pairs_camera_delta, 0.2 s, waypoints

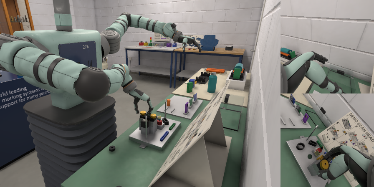R 12 83 797, 1 93 36, 95 10 -28, 35, tips 12 16 105, 20 64 105, 5 63 105. L 291 -244 988, 13 87 -48, -99 7 -13, 81, tips 13 9 104, 18 -86 105, 4 -88 105. Base. Camera 469, -2 -93 -36

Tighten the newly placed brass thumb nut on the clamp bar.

R: position x=-2 y=+0 z=-2 rotation rx=+0.0 ry=-23.3 rz=-9.0 grip=-1 thumb thumb_x=+0 thumb_y=+0 thumb_z=+0 index index_x=+0 index_y=+0 index_z=+0 middle middle_x=+0 middle_y=+0 middle_z=+0 | L: position x=+0 y=+0 z=-1 rotation rx=+0.1 ry=+0.0 rz=-0.1 thumb thumb_x=+0 thumb_y=+0 thumb_z=+0 index index_x=+0 index_y=-2 index_z=+0 middle middle_x=+0 middle_y=+0 middle_z=+0 | base forward=+0 left=+0 turn_left=+0.0
